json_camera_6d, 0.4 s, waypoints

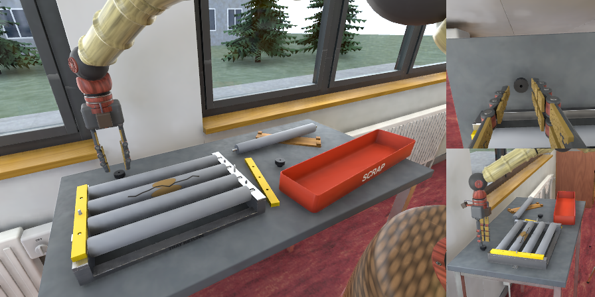R -312 41 695, 2 89 46, 89 -22 39, 42. Camera 1254, -3 -89 -46
{"arm": {"position": [-0.312, 0.041, 0.695], "rotation": [-0.447, -0.409, 0.796, 0.894, -0.221, 0.389], "gripper": 0.042}}

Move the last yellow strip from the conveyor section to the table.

{"arm": {"position": [-0.313, -0.008, 0.652], "rotation": [-0.115, -0.458, 0.881, 0.993, -0.074, 0.091], "gripper": 0.034}}
